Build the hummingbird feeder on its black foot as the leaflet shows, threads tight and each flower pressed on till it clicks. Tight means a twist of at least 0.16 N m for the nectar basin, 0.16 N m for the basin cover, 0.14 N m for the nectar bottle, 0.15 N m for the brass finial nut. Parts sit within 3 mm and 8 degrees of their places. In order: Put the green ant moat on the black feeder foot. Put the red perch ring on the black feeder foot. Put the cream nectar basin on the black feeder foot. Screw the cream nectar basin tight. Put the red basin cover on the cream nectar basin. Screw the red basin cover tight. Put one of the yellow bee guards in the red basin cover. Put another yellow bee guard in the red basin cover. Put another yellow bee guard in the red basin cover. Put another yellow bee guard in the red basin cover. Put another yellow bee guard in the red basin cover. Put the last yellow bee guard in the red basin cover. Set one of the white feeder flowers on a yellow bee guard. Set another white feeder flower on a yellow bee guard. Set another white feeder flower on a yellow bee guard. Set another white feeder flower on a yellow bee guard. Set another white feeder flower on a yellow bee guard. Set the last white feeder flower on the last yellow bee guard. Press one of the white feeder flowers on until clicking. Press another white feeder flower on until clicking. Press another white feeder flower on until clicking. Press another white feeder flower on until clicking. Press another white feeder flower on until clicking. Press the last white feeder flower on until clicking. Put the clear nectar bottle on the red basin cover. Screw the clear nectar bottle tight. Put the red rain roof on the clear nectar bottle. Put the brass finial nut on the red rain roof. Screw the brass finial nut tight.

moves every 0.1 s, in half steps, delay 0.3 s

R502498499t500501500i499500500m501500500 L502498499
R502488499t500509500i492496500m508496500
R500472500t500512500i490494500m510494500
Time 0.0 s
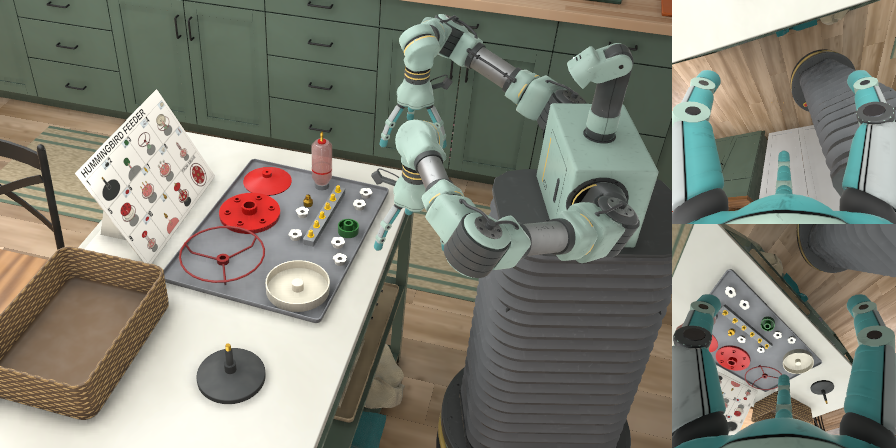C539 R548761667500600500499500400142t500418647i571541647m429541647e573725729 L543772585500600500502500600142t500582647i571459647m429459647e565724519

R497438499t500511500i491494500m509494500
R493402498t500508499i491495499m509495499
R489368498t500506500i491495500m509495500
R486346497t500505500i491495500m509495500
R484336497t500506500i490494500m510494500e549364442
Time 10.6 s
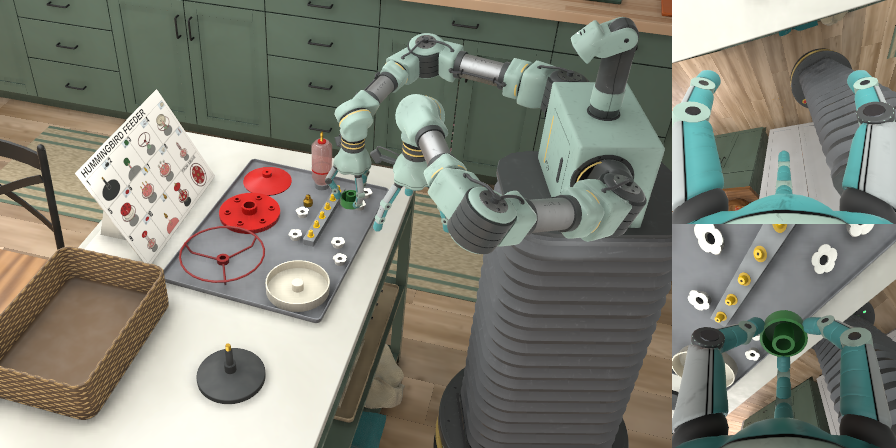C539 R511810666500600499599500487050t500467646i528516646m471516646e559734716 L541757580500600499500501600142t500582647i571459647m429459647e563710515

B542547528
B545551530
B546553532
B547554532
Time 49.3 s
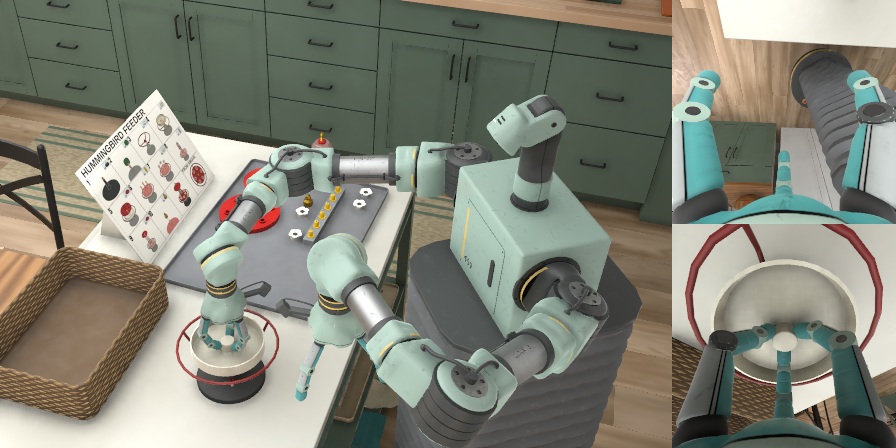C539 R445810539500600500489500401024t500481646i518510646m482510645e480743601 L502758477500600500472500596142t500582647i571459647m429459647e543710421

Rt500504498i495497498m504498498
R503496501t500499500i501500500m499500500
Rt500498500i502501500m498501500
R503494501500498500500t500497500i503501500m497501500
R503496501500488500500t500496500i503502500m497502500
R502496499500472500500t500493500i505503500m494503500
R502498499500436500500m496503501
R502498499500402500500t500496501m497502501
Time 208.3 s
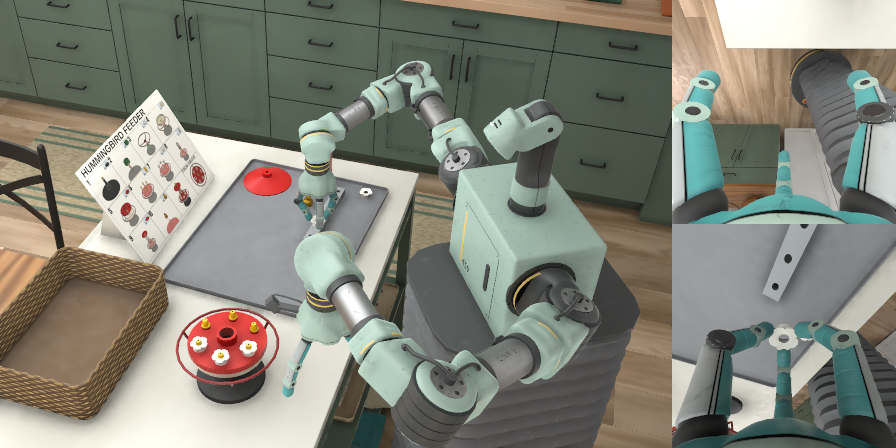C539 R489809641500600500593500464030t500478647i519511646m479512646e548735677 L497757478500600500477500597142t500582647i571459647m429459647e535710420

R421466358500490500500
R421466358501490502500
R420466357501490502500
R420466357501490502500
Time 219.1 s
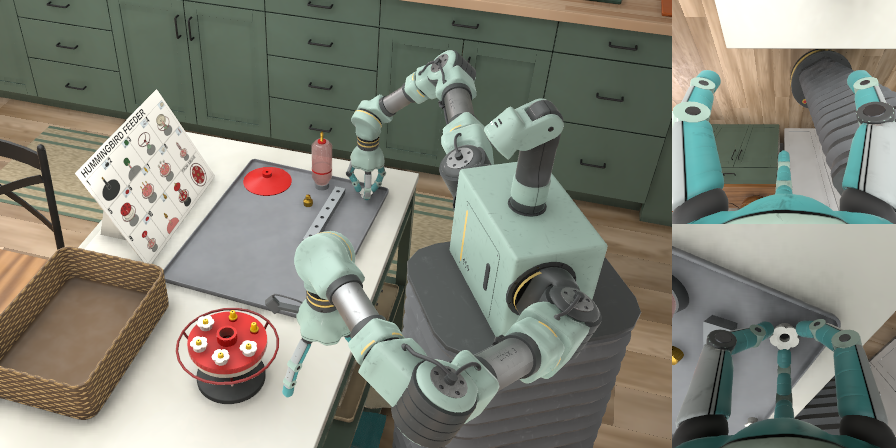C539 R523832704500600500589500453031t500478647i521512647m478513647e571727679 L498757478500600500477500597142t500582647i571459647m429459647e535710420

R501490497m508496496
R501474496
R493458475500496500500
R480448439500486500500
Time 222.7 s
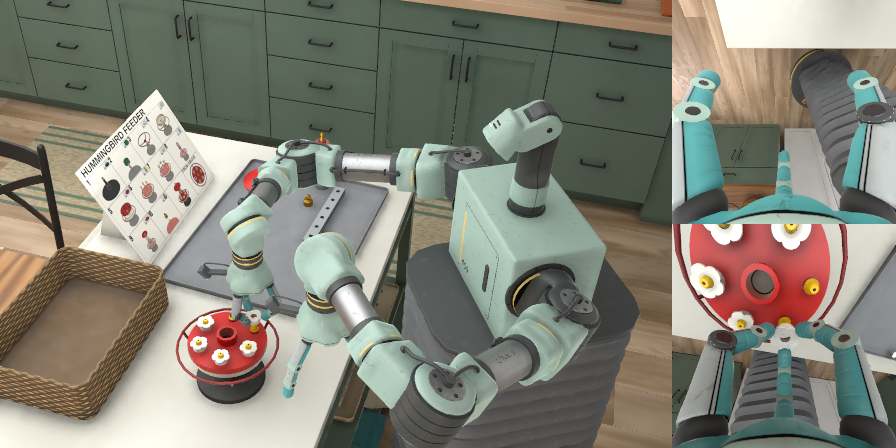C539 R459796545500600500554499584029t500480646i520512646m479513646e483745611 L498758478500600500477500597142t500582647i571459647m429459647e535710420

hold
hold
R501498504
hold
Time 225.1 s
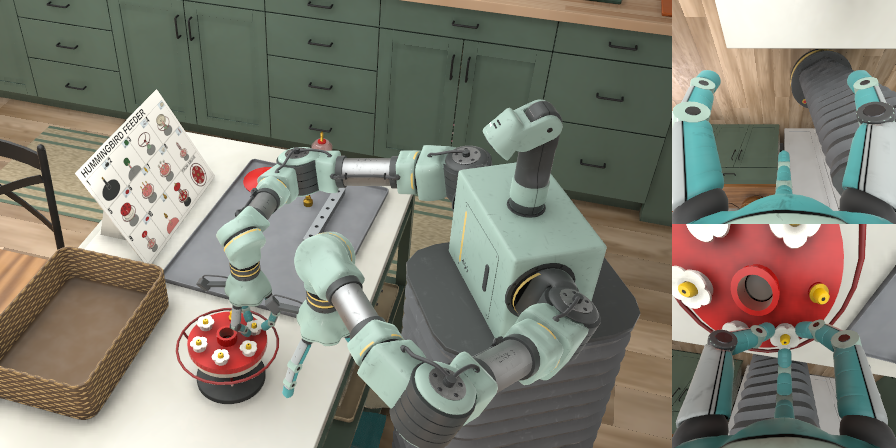C539 R459803545504600500554498584029t500480646i520512646m480513646e483750610 L498757478500600500477500597142t500582647i571459647m429459647e535710420

R503478503t500496500i503502500m497502500
R507462508t500492500i506503500m494503500
R518448532500510500500i505502500m496502500
R533444561501520502500t500495500i503501500e514482557
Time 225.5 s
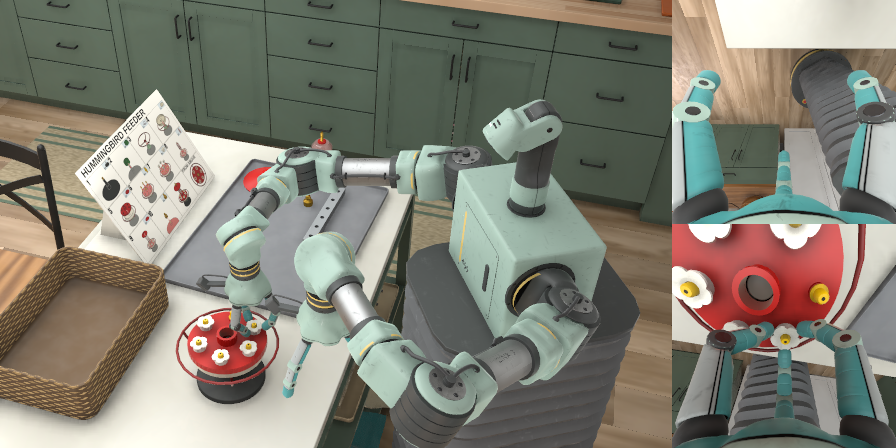C539 R459803545504600500554498584033t500478646i522513647m478514646e483749610 L498758478500600500477500597142t500582647i571459647m429459647e535710420

R552470596503538501500m499500500
R566502623503550501500t500499500
R574532639503560501500
R576546645503564501500
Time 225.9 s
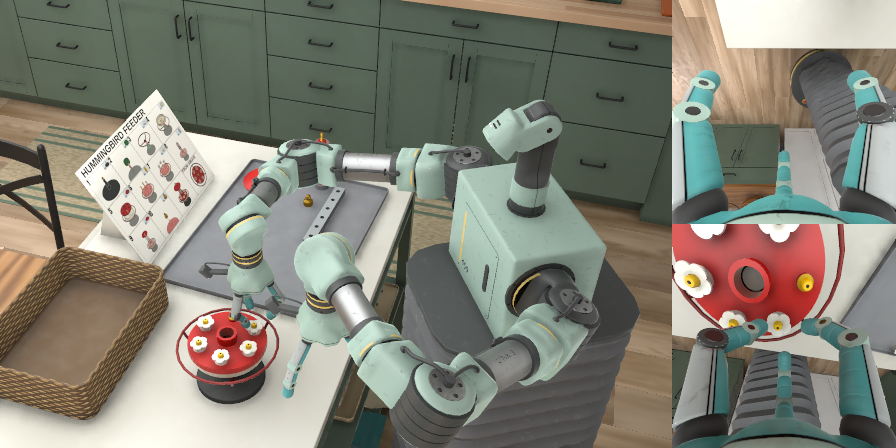C539 R461796548504600500557498582045t500470647i526515647m474516646e484746614 L497758478500600500477500597142t500582647i571459647m429459647e535710420

R578552644503564501500
R577554642503564501500
R576552640503564501500
R576552640501564502500
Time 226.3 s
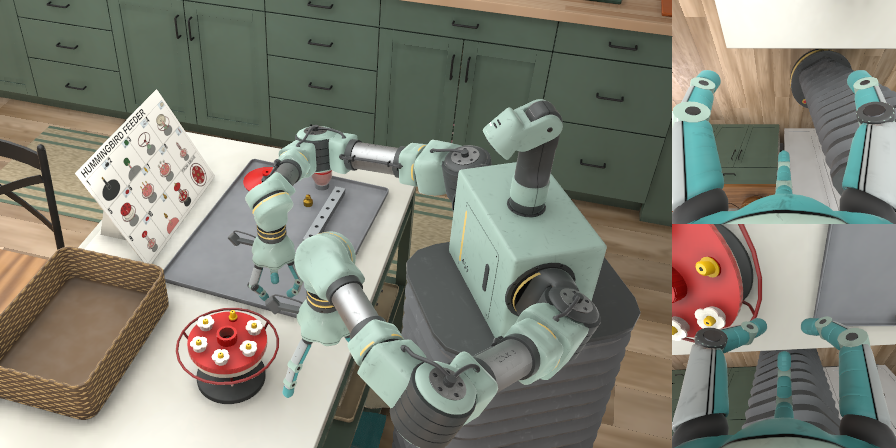C539 R471798570502600500579498561046t500469647i527515647m473516646e494751635 L498757478500600500477500597142t500582647i571459647m429459647e535710420

R577552642501564502500
R577552642501564502500
R577552642503564501500
R576550638503564501500
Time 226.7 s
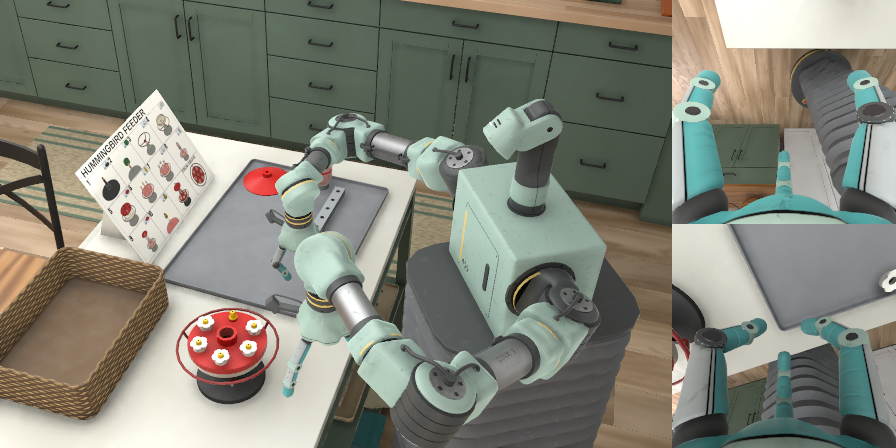C539 R484808593501600500596499528046t500469647i527515647m473516646e513754657 L498757478500600500477500597142t500582647i571459647m429459647e535710420

R571548630501560502500
R562542613501552502500
R545538582501538502500
R529532551500522500500
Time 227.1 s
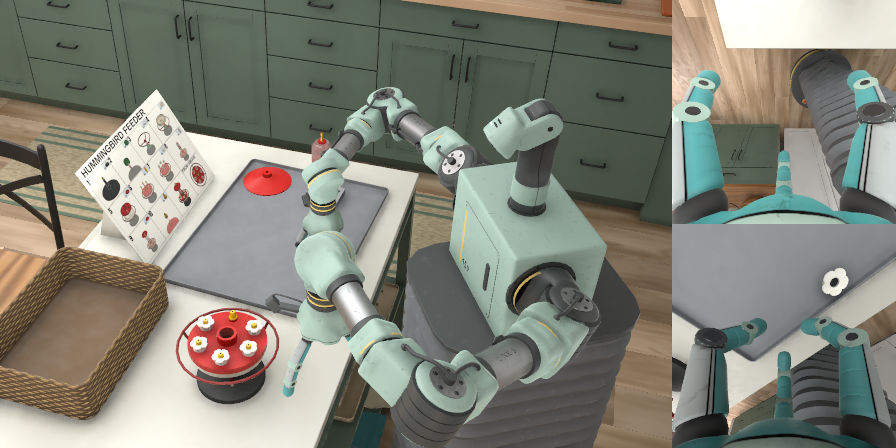C539 R496817617501600500600499492046t500469647i527515647m473516646e536745673 L498757478500600500477500597142t500582647i571459647m429459647e535710420

R515522522500510500500
R507510508
hold
hold
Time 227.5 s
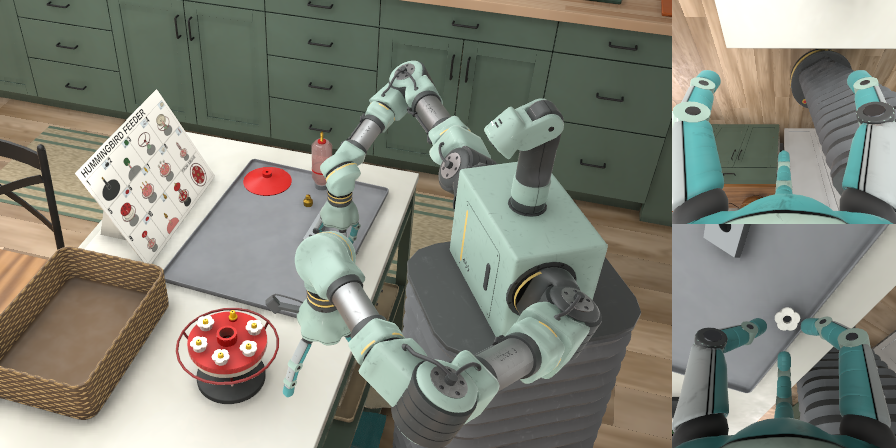C539 R504824632500600500594500467046t500469647i527515647m473516646e548733677 L498757478500600500477500597142t500582647i571459647m429459647e535710420

hold
hold
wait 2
R501498497
hold
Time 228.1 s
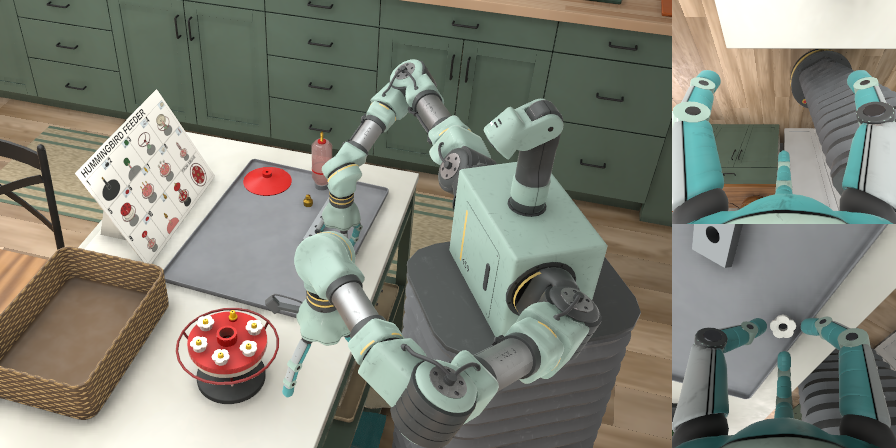C539 R505826633500600500594500466046t500469647i527515647m473516646e548732677 L497757478500600500477500597142t500582647i571459647m429459647e535710420

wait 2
R501502497
R501508497
R501520497
R502528499
R502528499
R502522499
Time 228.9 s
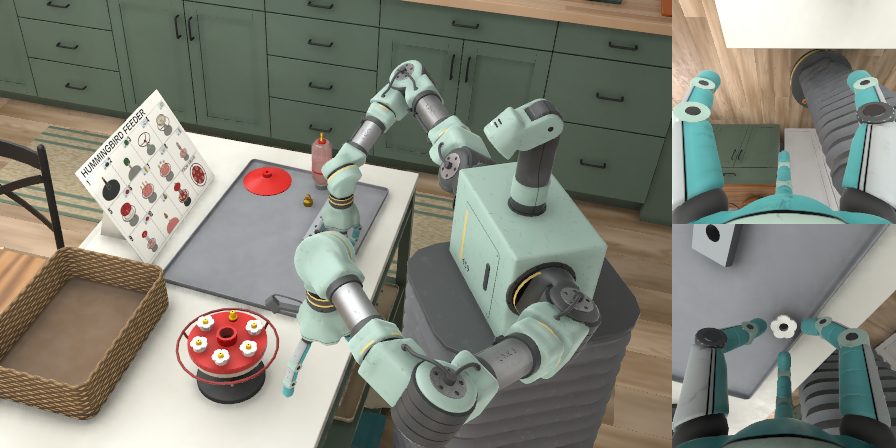C539 R505827633500600500594500466046t500469647i527515647m473516646e548733677 L498757478500600500477500597142t500582647i571459647m429459647e535710420

R502512499
hold
hold
hold
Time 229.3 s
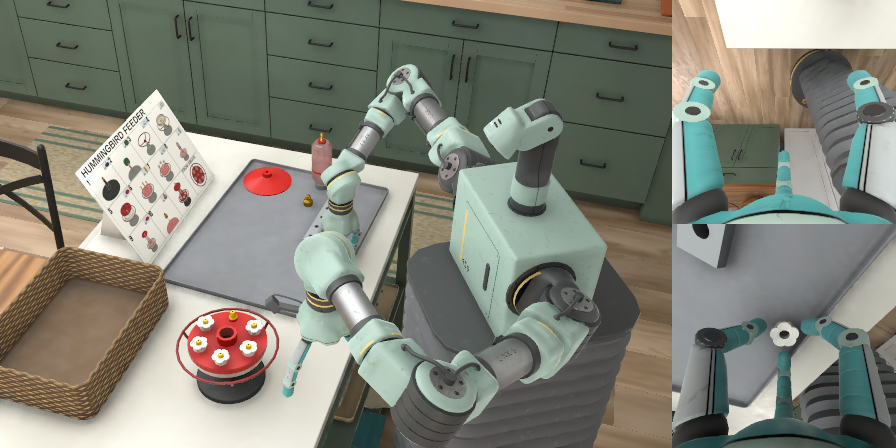C539 R505831633500600500594500466046t500469647i527515647m473516646e546735677 L497757478500600500477500597142t500582647i571459647m429459647e535710420

Rt500504500i497498500m503498500
Rt500505500i496498500m504497500
Rt500505500i496498500
Rt500505500i496498500m504498500
Rt500505500i496497500m504498500
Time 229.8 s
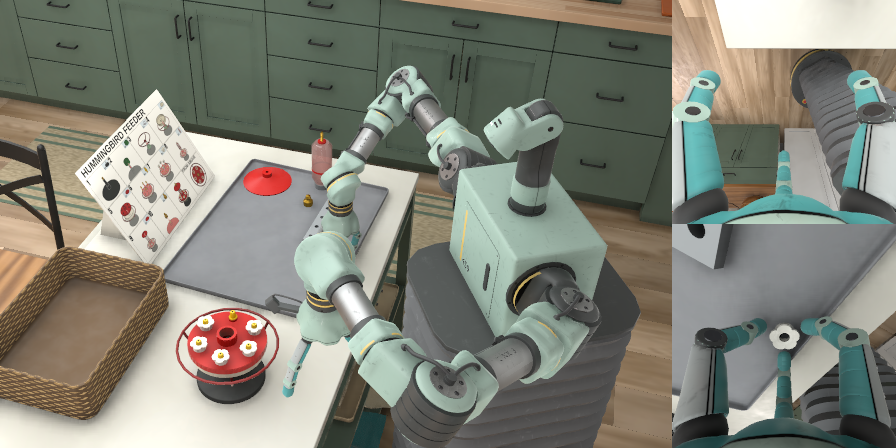C539 R505832633500600500594500466045t500470647i526515647m473516646e546736676 L498757478500600500477500597142t500582647i571459647m429459647e535710420

Rt500505500i496497500m504498500
Rt500505500i496497500m504498500
Rt500502499i497498499m502499499
Rt500505497i493496496m506496497
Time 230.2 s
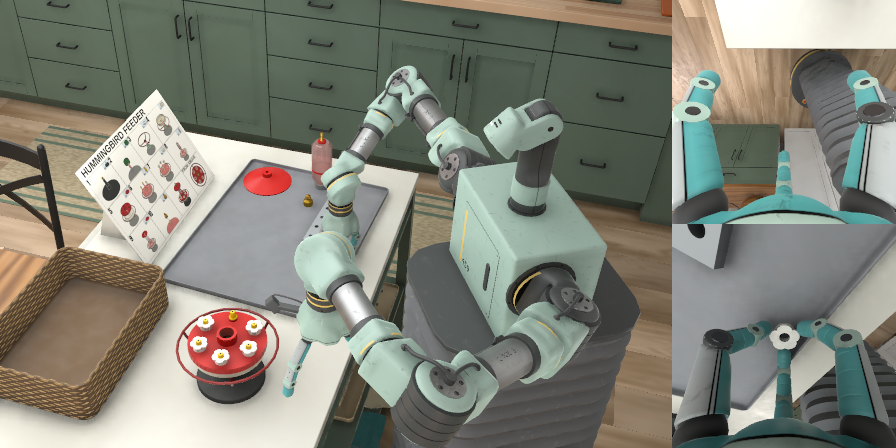C539 R505832633500600500594500466033t500476647i522513647m478513646e546736676 L497757478500600500477500597142t500582647i571459647m429459647e535710420

Rt500506497i491495496m508495496
R504496499
R503482497
R497466491
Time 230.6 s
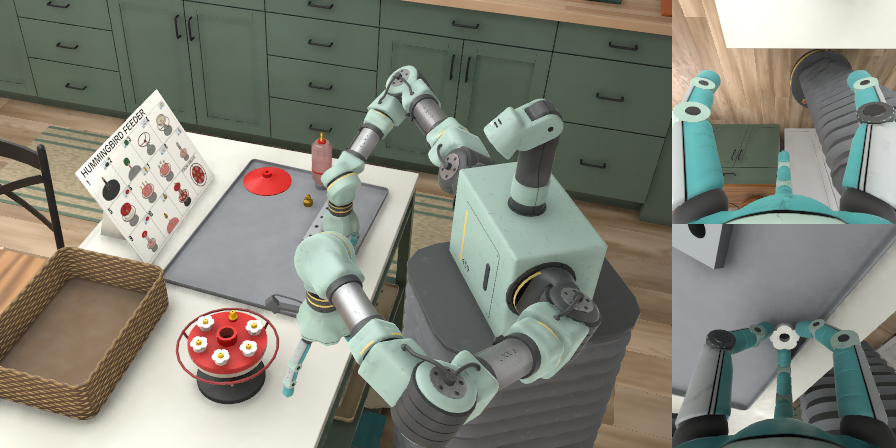C539 R505832633500600500594500466030t500478646i520512647m480512646e546736676 L497757478500600500477500597142t500582647i571459647m429459647e535710420

R476446464500496500500
R455436434500492500500
R432432401498488501500
R420434386500488500500
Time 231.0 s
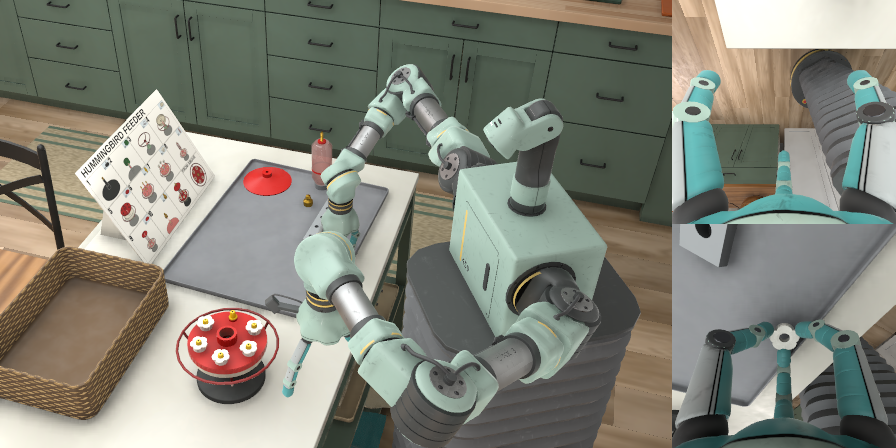C539 R504829633500600500594500466030t500478646i520512646m480511646e547735677 L497757478500600500477500597142t500582647i571459647m429459647e535710420

R413434376500486500500
R411436373500486500500i493494496
R413434372500486500500e363556405
R413436372500486500500
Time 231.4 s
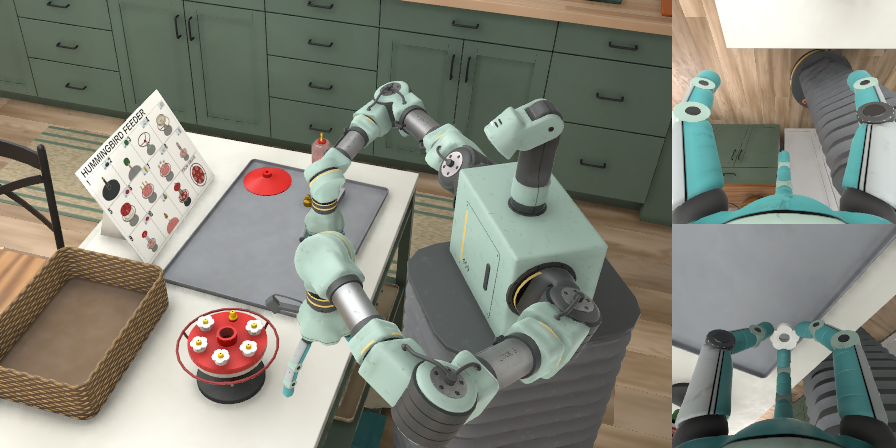C539 R493819618500600500596500472030t500478646i520512646m480511646e538744673 L497757478500600500477500597142t500582647i571459647m429459647e535710420

R413434372501484502500
R413436372501484502500
R413436372501484502500
R412436375500486500500
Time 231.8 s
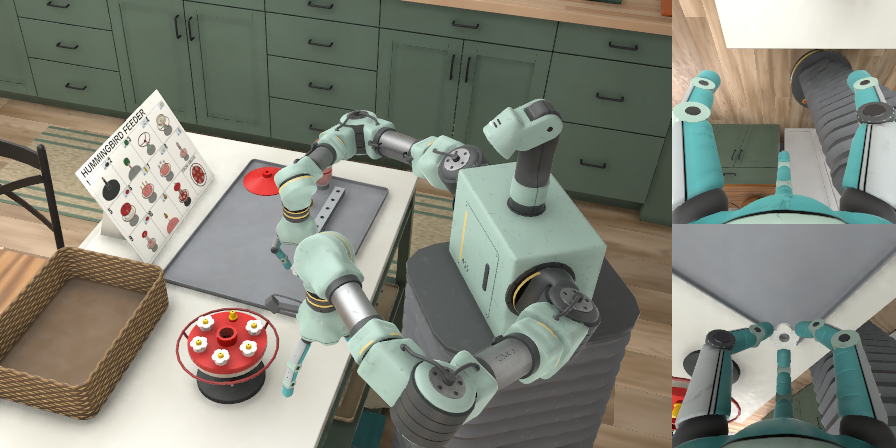C539 R478809597500600499598500480030t500478646i520511646m480511646e517756660 L497758478500600500477500597142t500582647i571459647m429459647e535710420

R411436373500486500500
R412438375500486500500
R418454381501486502500e431450370
R428474394501488502500
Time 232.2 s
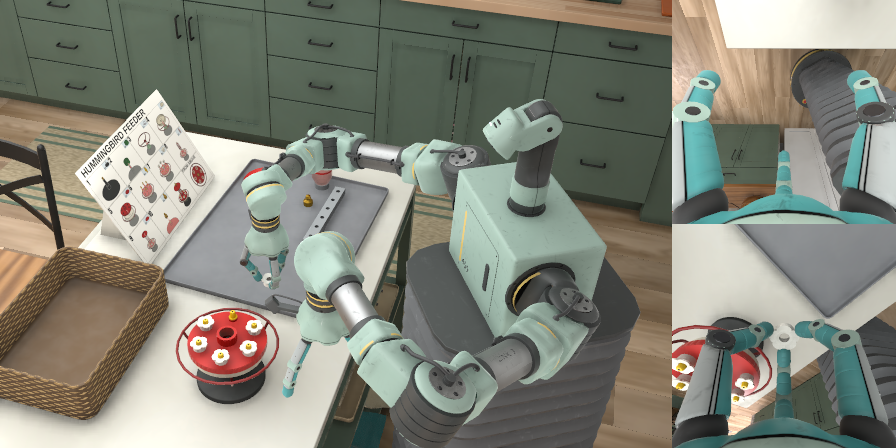C539 R463799576500600500599500489030t500478646i520511646m480511646e497754640 L497757478500600500477500597142t500582647i571459647m429459647e535710420

R450502427
R475522460499496503500
R491524486499498503500
hold
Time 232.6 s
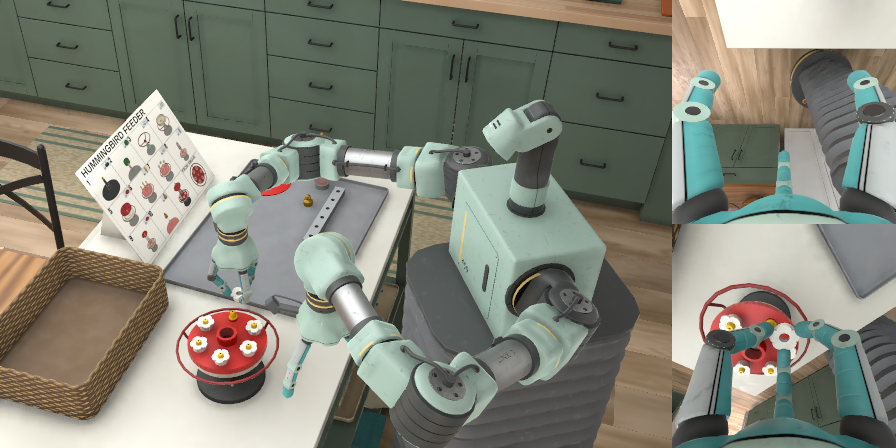C539 R449792557501600500600499496030t500478646i520511646m480511646e485746619 L497758478500600500477500597142t500582647i571459647m429459647e535710420

R503504501
hold
hold
hold
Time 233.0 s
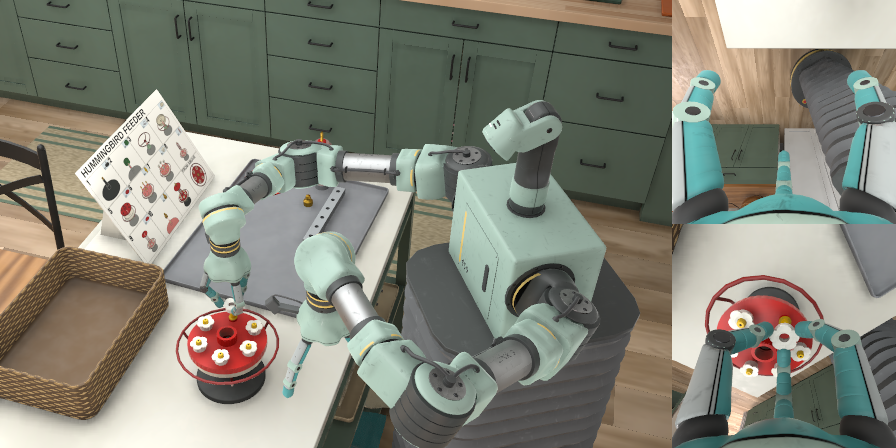C539 R447796554500600500600500497030t500478646i520511646m480511646e484747613 L498757478500600500477500597142t500582647i571459647m429459647e535710420

hold
hold
R503496503
hold
hold
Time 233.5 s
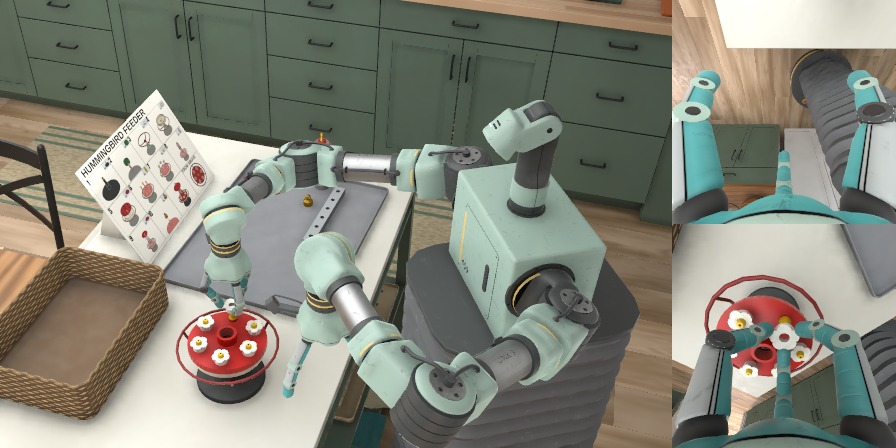C539 R447796554500600500600500497030t500478646i520511646m480511646e484747613 L498757478500600500477500597142t500582647i571459647m429459647e535710420

hold
R502504499
R502510499499500503500
R502518499
R502520499t500507497i494494497
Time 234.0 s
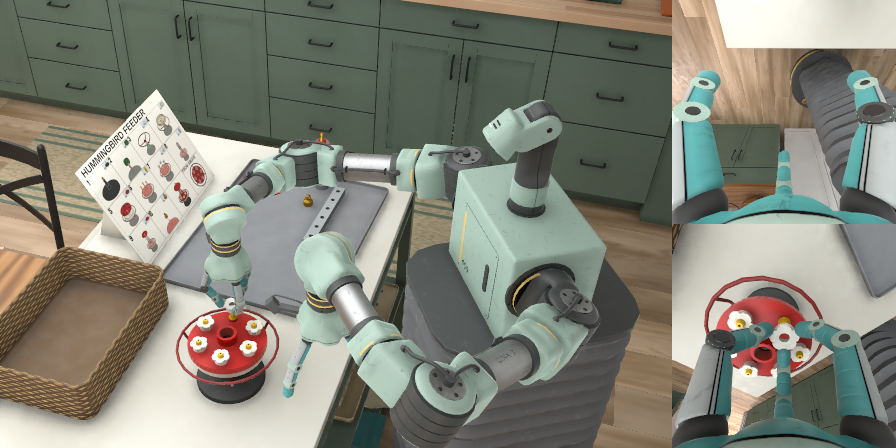C539 R447796554500600500600500497030t500478646i520511646m480511646e484747614 L498757478500600500477500597142t500582647i571459647m429459647e535710420

R503522501
R503522501
R502520499
R502518499
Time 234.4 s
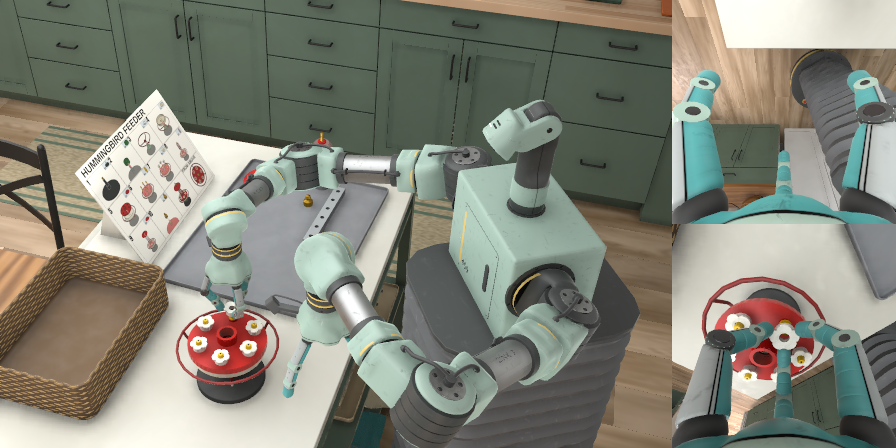C539 R447799554499600499600501497030t500478646i520511646m480511646e484749614 L498757478500600500477500597142t500582647i571459647m429459647e535710420

hold
hold
Ri492495497m506496497
hold
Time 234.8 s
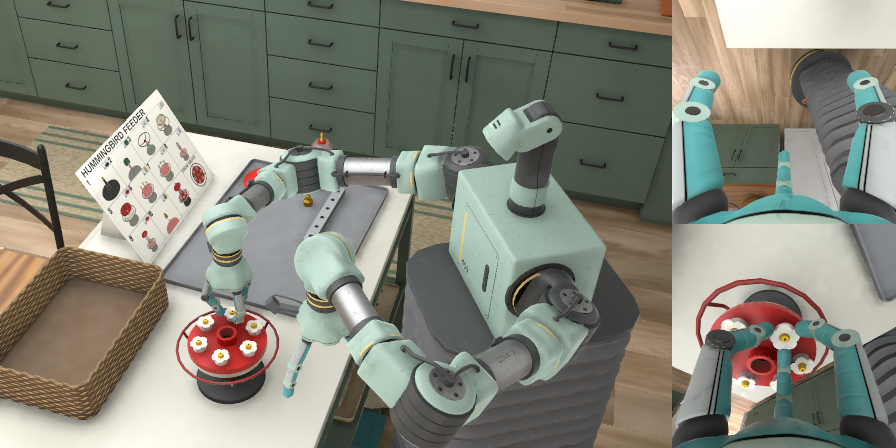C539 R447803554499600499600501497030t500478646i521511646m480512646e484752614 L498757478500600500477500597142t500582647i571459647m429459647e535710420

R504498501
hold
hold
R503496501t500503499i496497499m503498499
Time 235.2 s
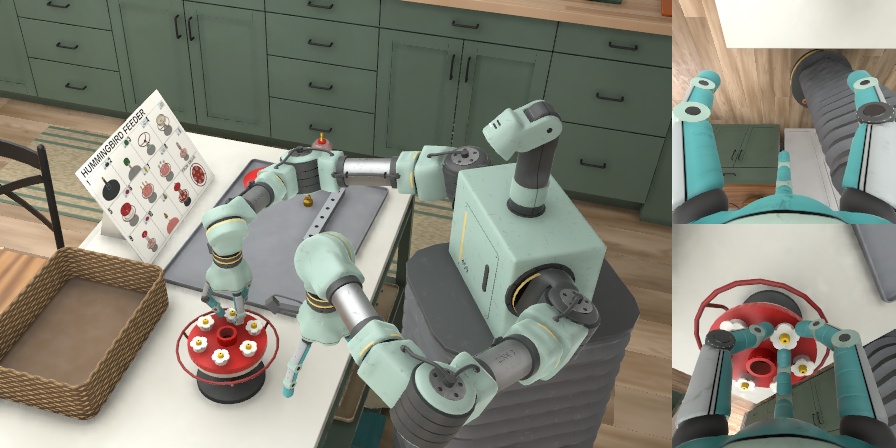C539 R447803554499600499600501497030t500478646i521511646m480512646e485752614 L498757478500600500477500597142t500582647i571459647m429459647e535710420

Rt500501500i500500501m500500501
R502494499t500499500i501501500m499501500
R502492499t500497500i502501500m498501500
R502484499t500496499i503502499m497502499
R503474501t500493500i505503500m495503500
R503468501
R503466501
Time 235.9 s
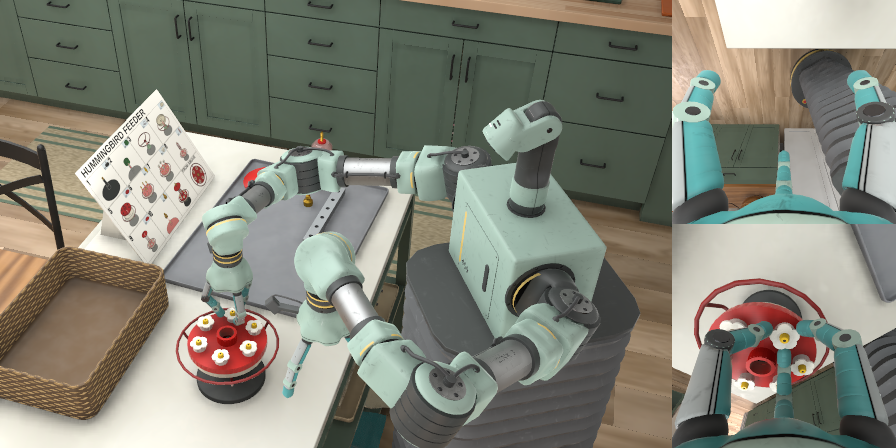C539 R447803554499600499600501497033t500476647i522512647m479512646e484752614 L498757478500600500477500597142t500582647i571459647m429459647e535710420

R503474501i501501500
Rm499500500
hold
hold
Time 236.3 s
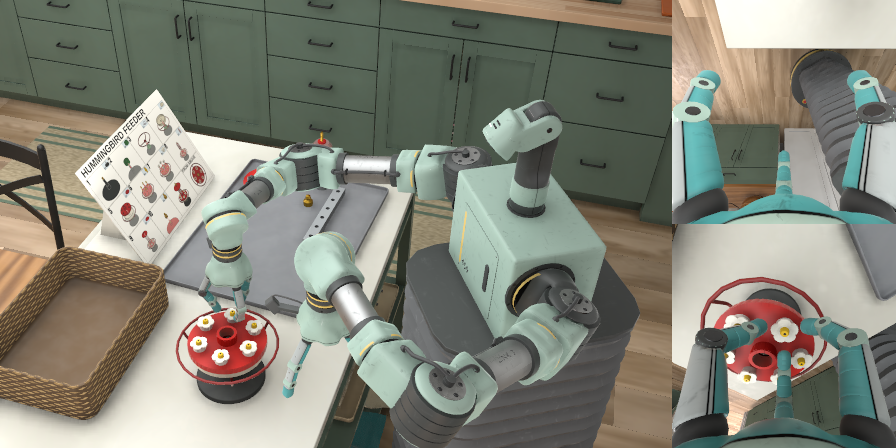C539 R447799554499600499600501497044t500470646i527515647m475515646e484749614 L498757478500600500477500597142t500582647i571459647m429459647e535710420

Rt500504500i496498500m503498500
Rt500512500i489494500m509495500
Rt500512500m509495500
Rt500512500i489494500m510494500
Rt500505500i495497500m504498500
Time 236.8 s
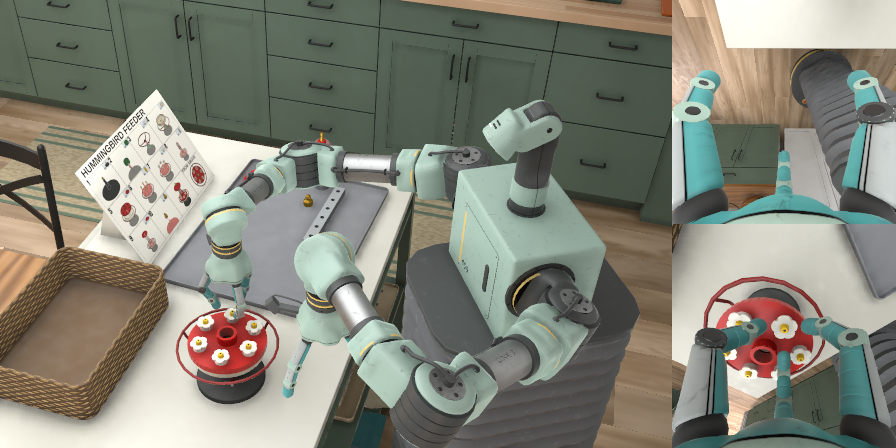C539 R447797554499600499600501497044t500470647i526515647m474515646e484748614 L497757478500600500477500597142t500582647i571459647m429459647e535710420

Rt500504500i496498500m504498500
Rt500502499i497498498m502499499
Rt500505498i493496497m506496498
R504498499t500501499i498499499m501499499
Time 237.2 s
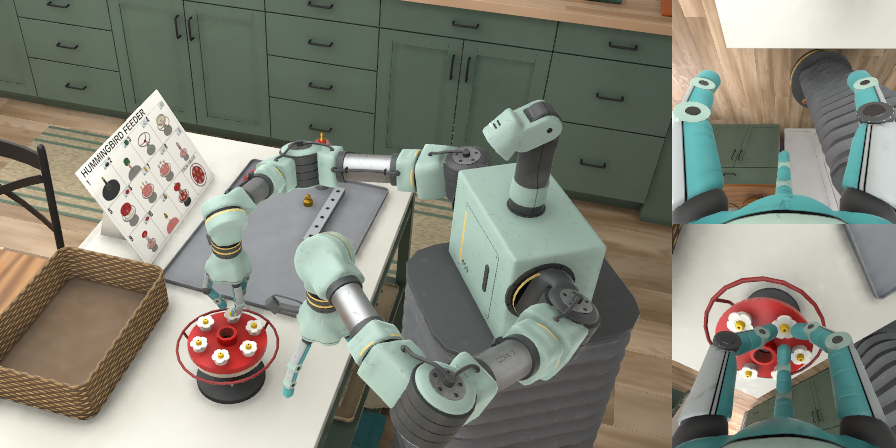C539 R447797554499600499600501497018t500484647i515509647m484509646e484748614 L498757478500600500477500597142t500582647i571459647m429459647e535710420

R502506499t500503499i496497498m504498498
R502514499501500497500t500498502i503502502m499501502
R502524499m499501502
R503528501t500498501
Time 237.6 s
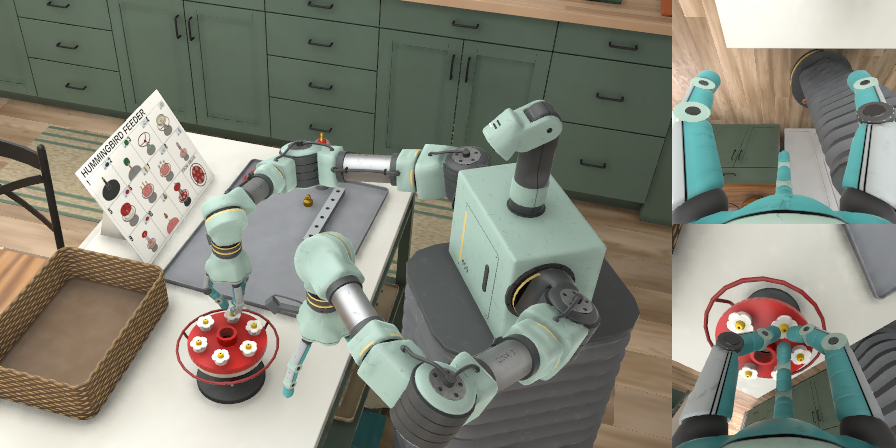C539 R447797554499600499600501497009t500487645i510506645m488507645e484748614 L498757478500600500477500597142t500582647i571459647m429459647e535710420

R503528501t500499500
R503524501i501500500
R503524501
R501520502
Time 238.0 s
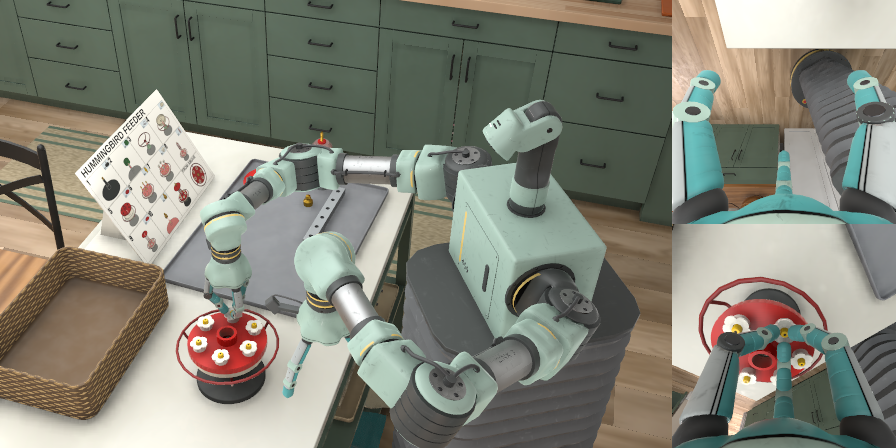C539 R447801554500600500600500497013t500485647i512507647m487508647e484750614 L498757478500600500477500597142t500582647i571459647m429459647e535710420

R501506502
R497490499
R478476491t500499501m500499501
R454468478i501500501
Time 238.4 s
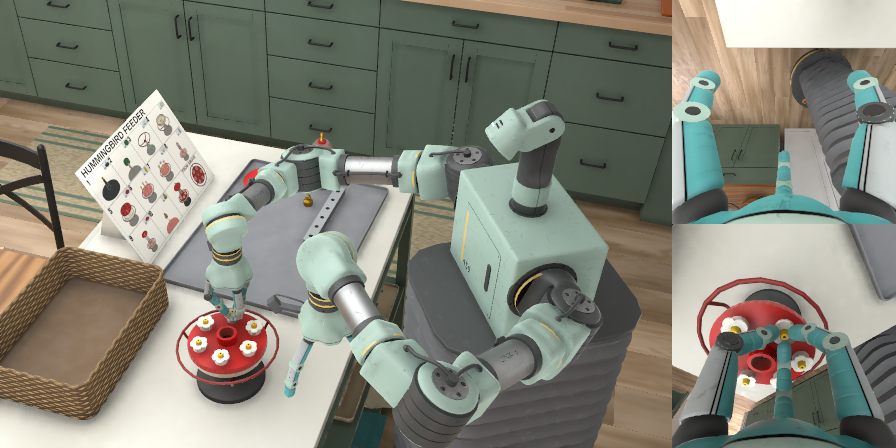C539 R447801554499600499600501497013t500485646i513507646m487508646e484751614 L498757478500600500477500597142t500582647i571459647m429459647e535710420

R433472469
R428490465
R446512473i499500500
R471528485m500500499
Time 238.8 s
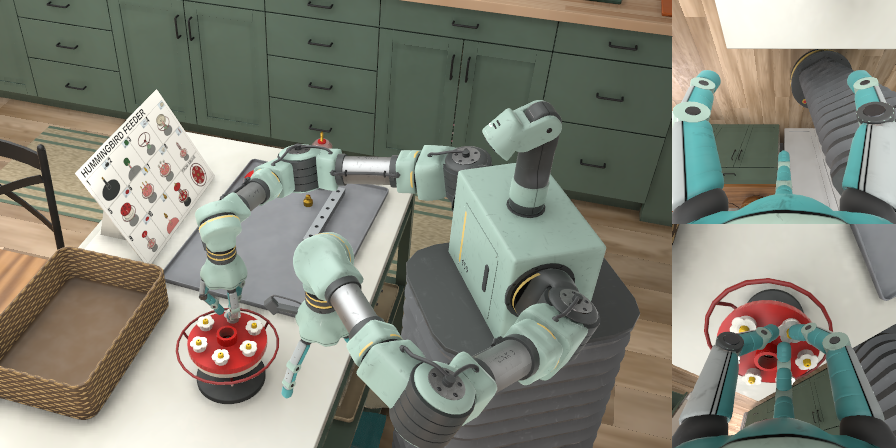C539 R443799553500600500600500497014t500485647i513508647m487507647e483748611 L497758478500600500477500597142t500582647i571459647m429459647e535710420

R490532495
R500530500
R503524501
R503520501m500501501
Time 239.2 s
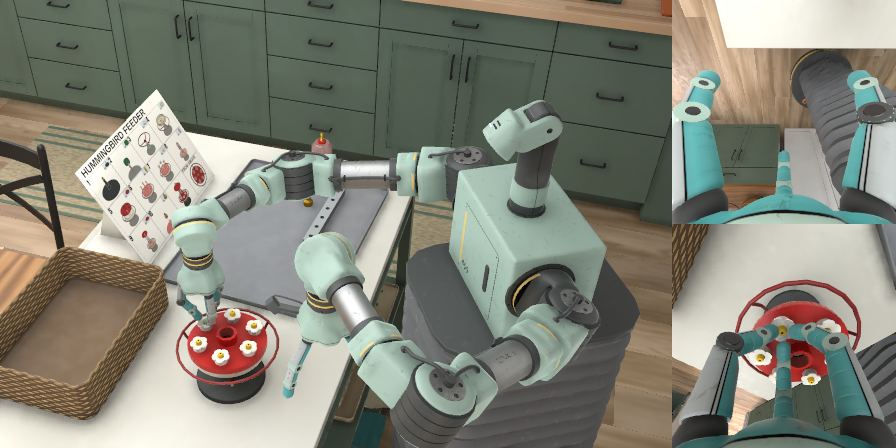C539 R433800548500600500600500497014t500484647i513508647m487507647e481746600 L498758478500600500477500597142t500582647i571459647m429459647e535710420

R500504500t500501499
R501488496i501500501
R499476475m499502501
R498468448m499501501
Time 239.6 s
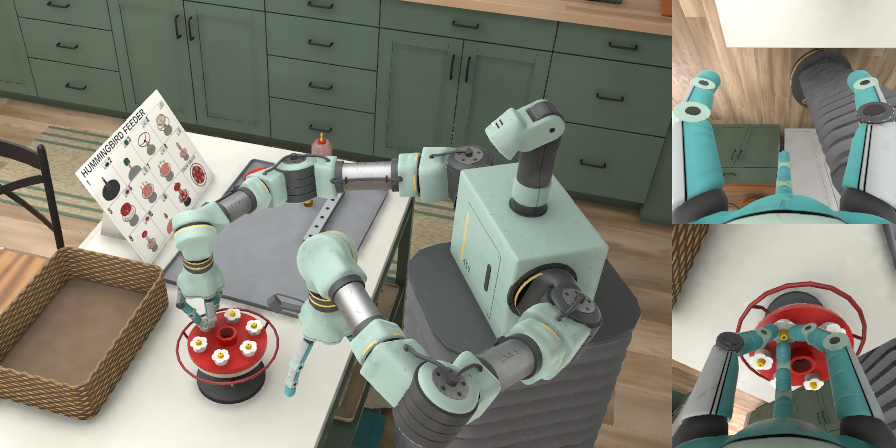C539 R433801548499600500600501497014t500484647i513508646m487507646e481747600 L498757478500600500477500597142t500582647i571459647m429459647e535710420

R498472424
R498490413i497498499
R500512434i498499499m500499499e501512421
R500528464
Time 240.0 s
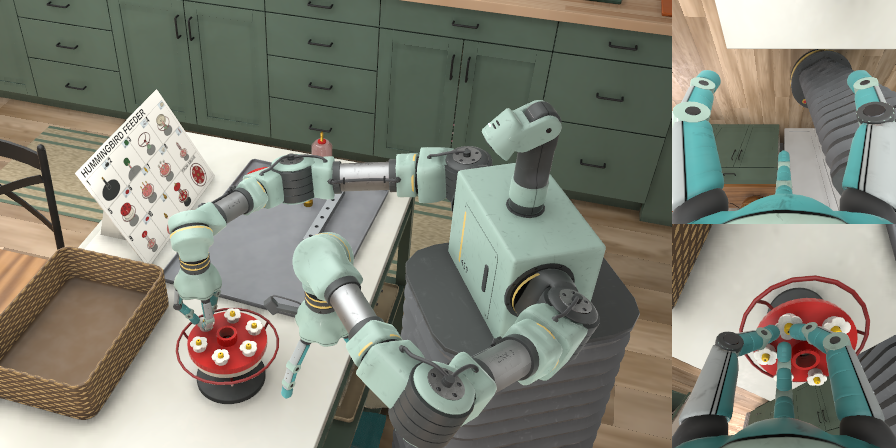C539 R432799544500600500600500497016t500485646i516509648m487508647e480745597 L497758478500600500477500597142t500582647i571459647m429459647e535710420

R501534491
R503532501
R503524503
R503520503t500499501m500500501
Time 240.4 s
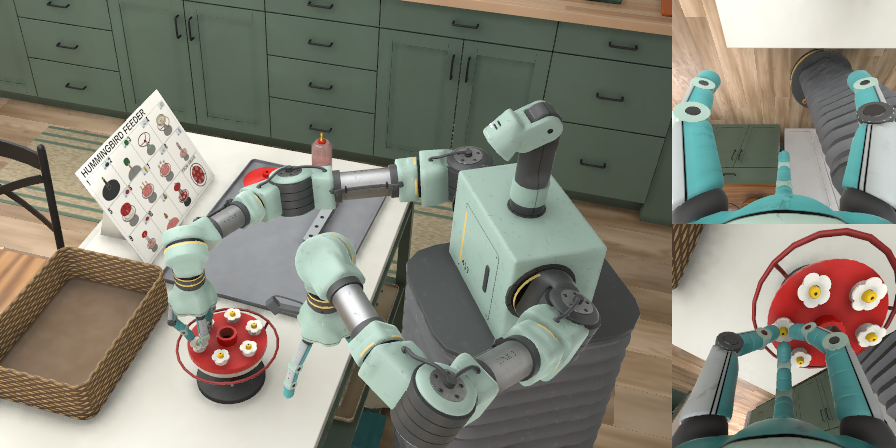C539 R432800533500600500600500497014t500486646i513507647m487507646e480745585 L498757478500600500477500597142t500582647i571459647m429459647e535710420

R503510503t500501499i498499499m502499499
R504498501t500505498i494497497m506497497
R513482495i492496497m507496497
R529466485t500505498
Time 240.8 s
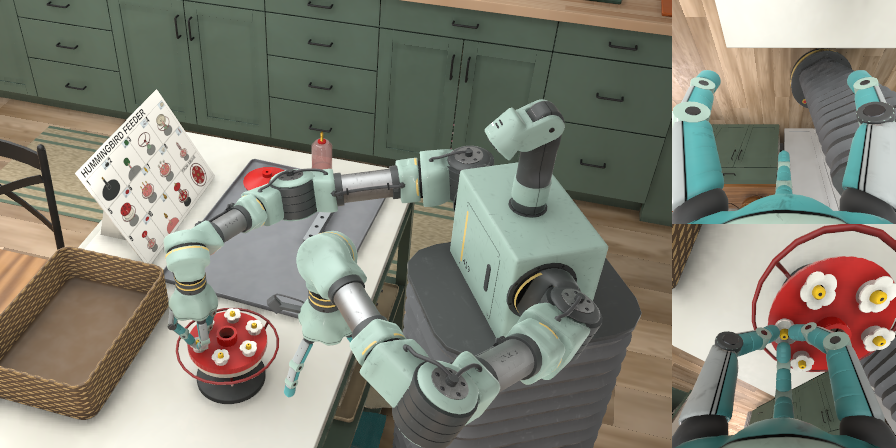C539 R432801532499600500600501497013t500485646i513507646m487507646e480747584 L498757478500600500477500597142t500582647i571459647m429459647e535710420

R552462468t500502500i496498499m502499500
R570472458
R566488459t500495503i506504503m494504503
R550496469t500495502e501500491
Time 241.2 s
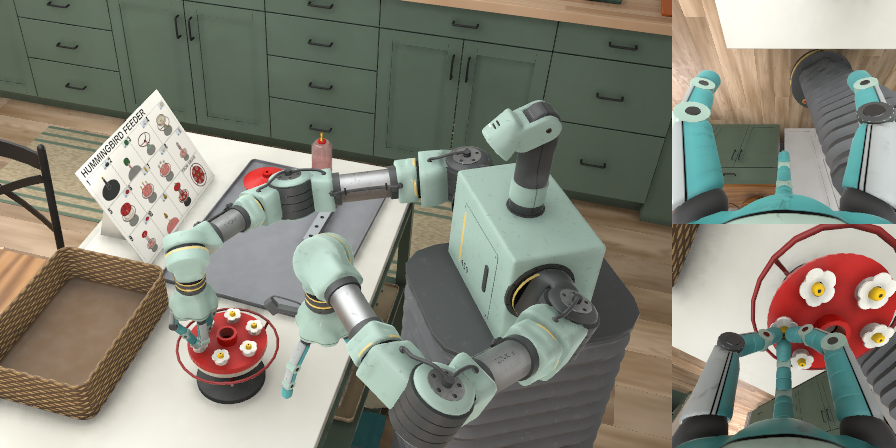C539 R433800532500600500600500497002t500490644i508504644m493504643e480746585 L497758478500600500477500597142t500582647i571459647m429459647e535710420

R528500483
R512498493
hold
hold
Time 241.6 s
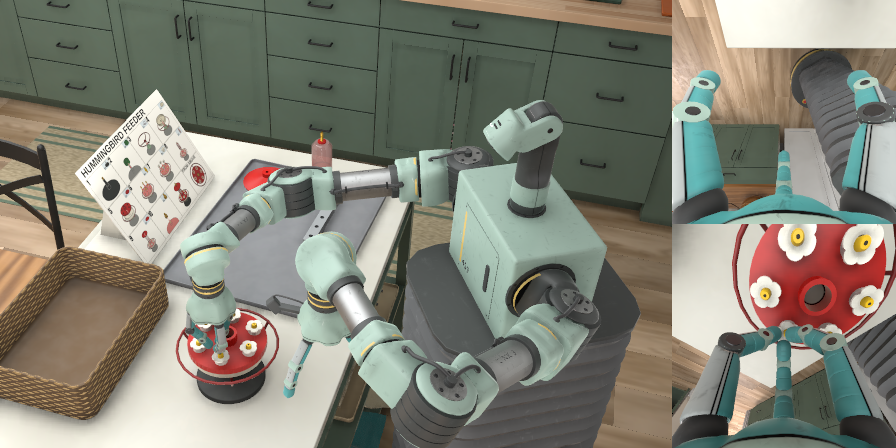C539 R443797525499600500600501497009t500487646i511506646m489506645e480745585 L498757478500600500477500597142t500582647i571459647m429459647e535710420

Rt500499500
hold
hold
R495498508
R485498516
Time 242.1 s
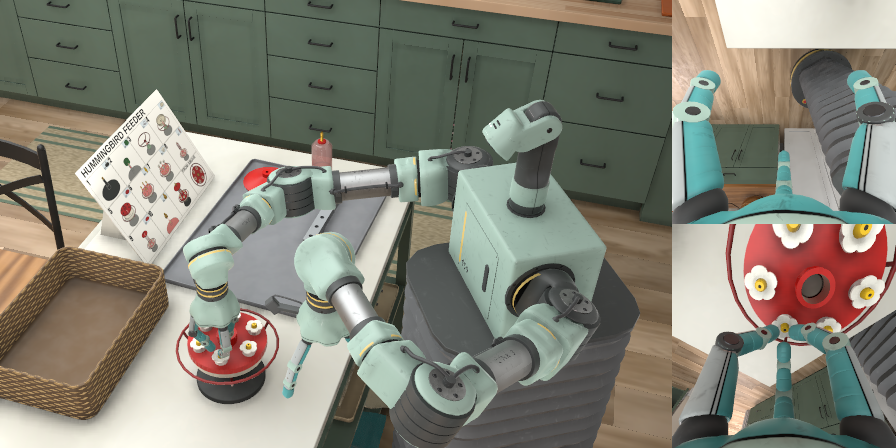C539 R444797524500600500600500497014t500485646i513508646m487507646e480745585 L498757478500600500477500597142t500582647i571459647m429459647e535710420

R466498529
R454498538
R456496537
R469496526
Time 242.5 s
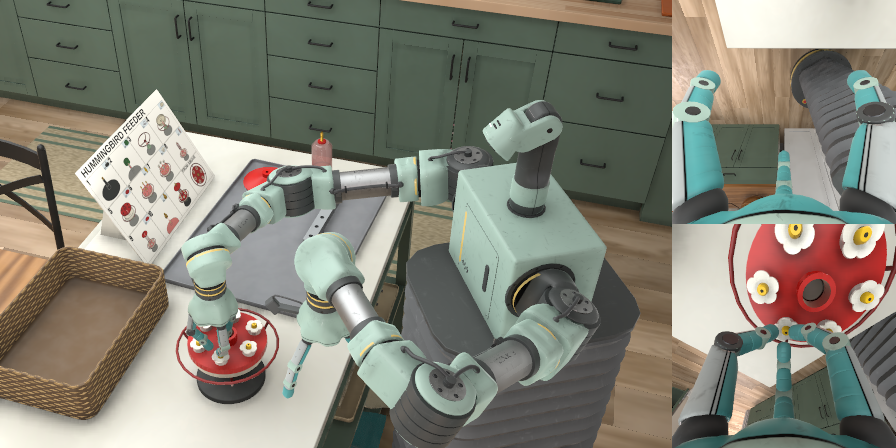C539 R442797525500600500600500497014t500484646i513508646m487507646e480745585 L498758478500600500477500597142t500582647i571459647m429459647e535710420

R508496499
R544498474
R558498462
R550498469
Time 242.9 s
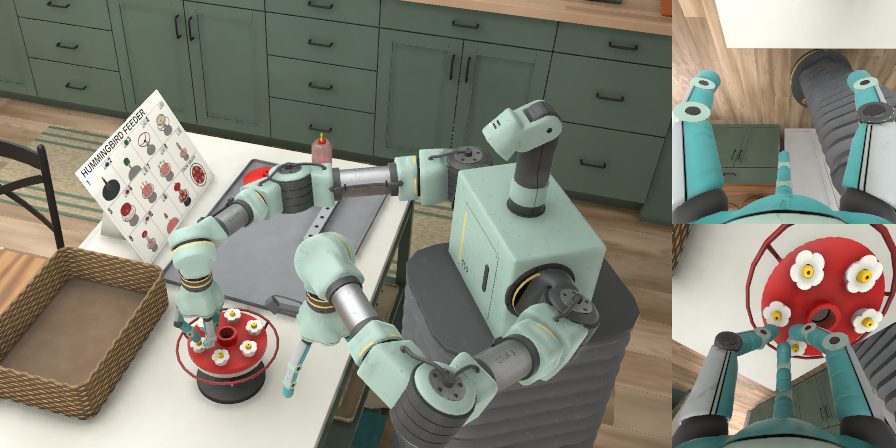C539 R435797530500600500600500497014t500484646i513508646m487507646e480743586 L497758478500600500477500597142t500582647i571459647m429459647e535710420

R532496482
R516498492
hold
hold
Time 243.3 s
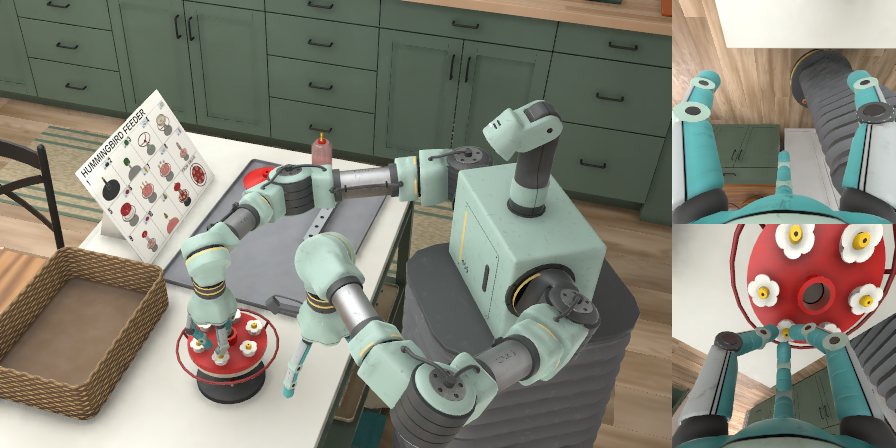C539 R443797525500600500600500497014t500484646i513508646m487507646e480744586 L498757478500600500477500597142t500582647i571459647m429459647e535710420

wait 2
R503506501
R500516500
R500526500
R503530501
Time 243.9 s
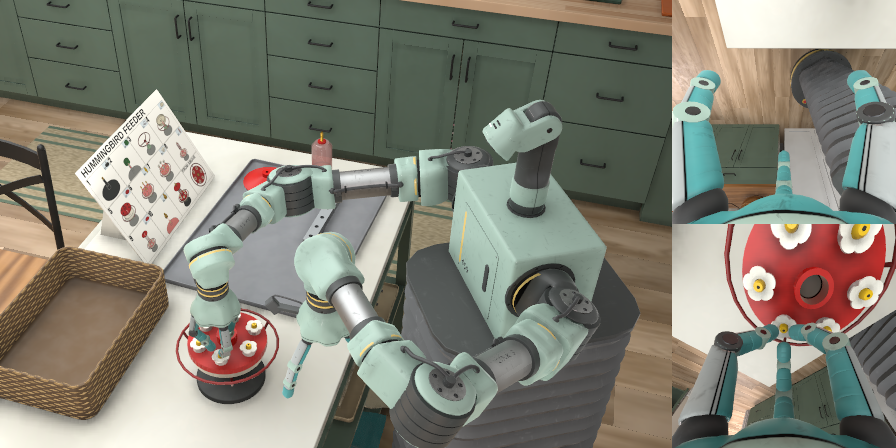C539 R444797524500600500600500497014t500484646i513508646m487507646e480744585 L498758478500600500477500597142t500582647i571459647m429459647e535710420

R503528501
R503524503
hold
R501518502t500501500m499501501
